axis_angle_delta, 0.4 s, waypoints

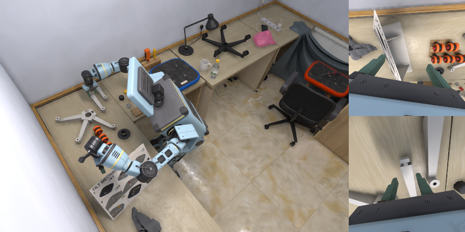R 527 -538 835, 0 0 -100, -95 -31 0, 48. L 571 240 1081, 0 0 -100, 0 -100 0, 110. Base. Camera 483 898 2333, -28 -53 -80, -92 38 7

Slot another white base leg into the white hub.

right position: -0.3 0.2 -6.8; rotation: 0.49 0.51 -0.71 0.7
left position: 0.0 0.0 0.0
